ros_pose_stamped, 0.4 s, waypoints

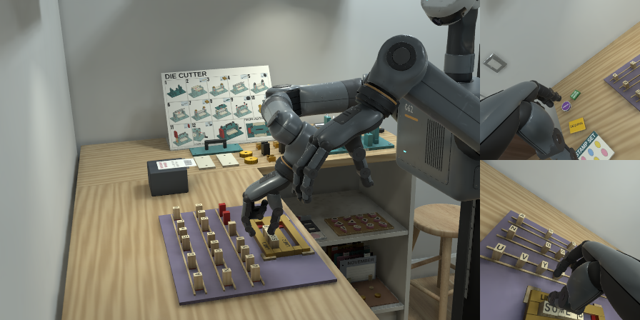R 531 4 892, 1 0 -100, 94 -34 1, 13, tips 16 26 124, 25 67 125, 6 44 75, -13 40 67. L 505 337 1110, 0 0 -100, -100 0 0, 96, tips 17 13 122, 29 -106 123, 6 -107 125, -18 -107 121. Camera 875 1169 1449, -24 -92 -31, -96 26 -4
right_pose: {position: {x: 0.5312, y: 0.0043, z: 0.8918}, orientation: {x: 0.819, y: 0.574, z: 0.006, w: 0.004}}
right_gripper: {position: 0.0132}
right_thumb: {thumb_x: 0.0162, thumb_y: 0.0255, thumb_z: 0.1238}
right_index: {index_x: 0.0253, index_y: 0.0669, index_z: 0.1247}
right_middle: {middle_x: 0.0056, middle_y: 0.0435, middle_z: 0.0746}
right_ring: {ring_x: -0.0131, ring_y: 0.0402, ring_z: 0.0666}
left_pose: {position: {x: 0.5046, y: 0.3373, z: 1.1101}, orientation: {x: 0.707, y: -0.707, z: -0.001, w: 0.000}}
left_gripper: {position: 0.0960}
left_thumb: {thumb_x: 0.0169, thumb_y: 0.0127, thumb_z: 0.1219}
left_index: {index_x: 0.0291, index_y: -0.1060, index_z: 0.1235}
left_middle: {middle_x: 0.0056, middle_y: -0.1069, middle_z: 0.1246}
left_ring: {ring_x: -0.0180, ring_y: -0.1070, ring_z: 0.1210}

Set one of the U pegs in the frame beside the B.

right_pose: {position: {x: 0.5792, y: 0.1113, z: 0.8868}, orientation: {x: 0.820, y: 0.573, z: 0.003, w: -0.001}}
right_gripper: {position: 0.0134}
right_thumb: {thumb_x: 0.0163, thumb_y: 0.0249, thumb_z: 0.1238}
right_index: {index_x: 0.0253, index_y: 0.0670, index_z: 0.1247}
right_middle: {middle_x: 0.0056, middle_y: 0.0435, middle_z: 0.0747}
right_ring: {ring_x: -0.0132, ring_y: 0.0402, ring_z: 0.0660}
left_pose: {position: {x: 0.5042, y: 0.3366, z: 1.1105}, orientation: {x: 0.707, y: -0.707, z: 0.000, w: 0.000}}
